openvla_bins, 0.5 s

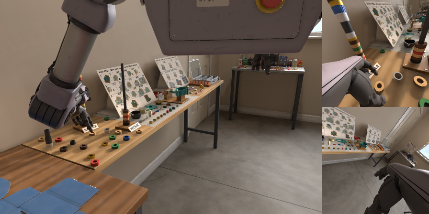R 412 -154 930, 2 95 30, 0 -30 95, 96, tips 15 -12 123, 26 105 124, 5 106 125, -16 106 122, -40 102 103. L -331 95 1066, 38 85 36, 34 24 -91, 35, tips 15 -12 124, 24 -81 126, 5 -44 74, -11 -40 66, -27 -38 60. Base. Camera 445, -2 -95 -30

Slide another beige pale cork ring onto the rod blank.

128 128 128 128 128 128 255 128 128 128 128 128 128 128 128 128 128 128 128 128 128 128 127 146 137 128 128 128 45 128 117 128 127 138 128 128 128 128 128 128 128 128 128 128 128 128 128
